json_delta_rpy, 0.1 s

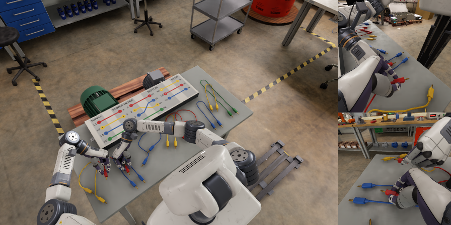R 450 72 14, -64 8 -77, 12 99 0, 1, tips 16 35 124, 16 58 125, 6 44 72, -10 41 64, -22 39 58. L 474 166 59, -62 18 -77, 28 96 0, 2, tips 15 -34 124, 16 -57 125, 7 -45 63, -10 -42 56, -22 -42 51. Base. Camera 15 151 1043, 46 -37 -81, -60 -80 2

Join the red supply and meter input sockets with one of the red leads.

{"right": {"position": {"x": 0.0, "y": 0.0, "z": 5.8}, "grip": 0.00, "thumb": {"thumb_x": 0.0, "thumb_y": -5.4, "thumb_z": 2.7}, "index": {"index_x": 0.0, "index_y": 3.8, "index_z": 1.9}, "middle": {"middle_x": 0.0, "middle_y": 0.1, "middle_z": -1.2}, "ring": {"ring_x": 0.0, "ring_y": 0.0, "ring_z": -2.2}, "little": {"little_x": 0.0, "little_y": 1.0, "little_z": -1.7}}, "left": {"grip": 0.00}}
